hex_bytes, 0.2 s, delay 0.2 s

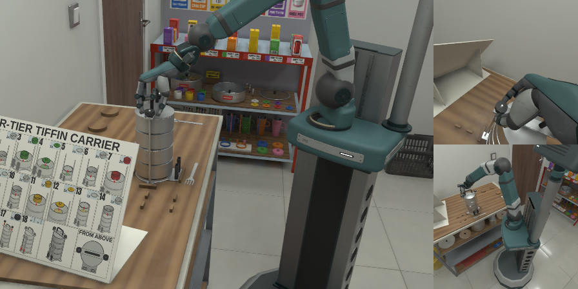R -150 473 1137, -7 94 -34, -98 0 21, 16, tips 13 24 124, 15 68 125, 6 44 65. Base. Camera 1620, 3 45 90, 100 -6 0

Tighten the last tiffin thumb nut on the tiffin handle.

80E7FB8008606D869DCF48008008008008008008007FD7EF800800800
